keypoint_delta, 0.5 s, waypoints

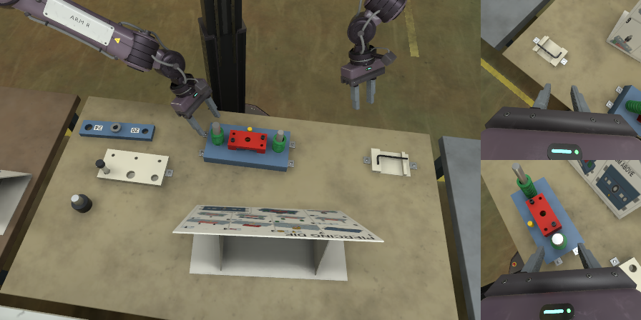R -98 784 537, 41 87 -27, -55 0 -83, 66. L 352 748 583, 22 86 -46, -90 0 -43, 40. Base. Camera 902, 0 89 47, 100 1 0

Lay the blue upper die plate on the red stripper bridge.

R476480526490504430392503495 L500500499 B500500500
